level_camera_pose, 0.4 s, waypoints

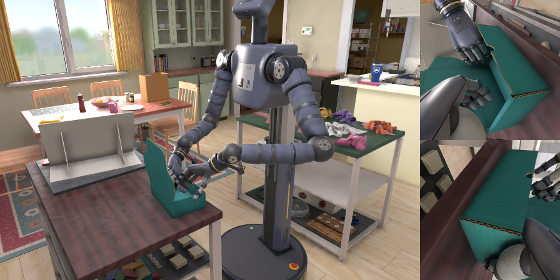R -221 620 1151, -74 60 -30, 41 6 -91, 4, tips 10 42 123, 20 61 124, 4 61 126, -13 62 122, -28 60 109. L -89 566 982, -53 73 -42, 59 -3 -81, 64, tips 14 -7 125, 22 -87 126, 4 -85 125, -13 -85 122, -27 -88 109. Base. Camera 1468, -1 34 94, 100 2 0
R445655538426560470541506409004t500500500i500500500m500500500r500500500l500500500 L478641495447573458559497419064t500500500i500500500m500500500r500500500l500500500 B500500500

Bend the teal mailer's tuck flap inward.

R445658538427561471541507409001t510532483i500489496m501489495r501496499l501499499 L479628492454588486560519422066t500501500i500499500m500498500r500498500l500499500
